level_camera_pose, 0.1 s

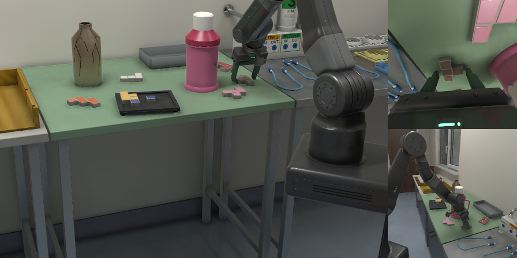R 190 656 1970, -12 91 39, -95 0 -31, 66. Base. Camera 680, 1 40 92, 100 -2 0
R547664743488591539405500469066 B500500500

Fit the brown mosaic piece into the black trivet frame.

R547664742488591539405500469038
